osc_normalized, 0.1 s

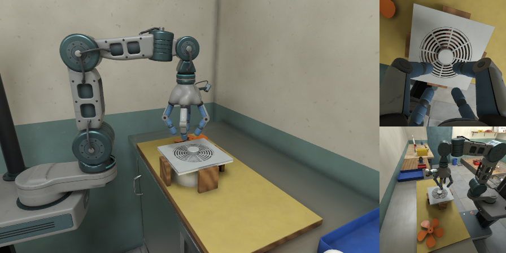R 511 -55 196, 0 0 -100, -42 -91 0, 57, tips 0 -38 157, 38 0 157, 0 38 158, -39 0 157. Base. Camera 275 -739 473, 32 88 -34, 94 -34 1

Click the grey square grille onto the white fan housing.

done
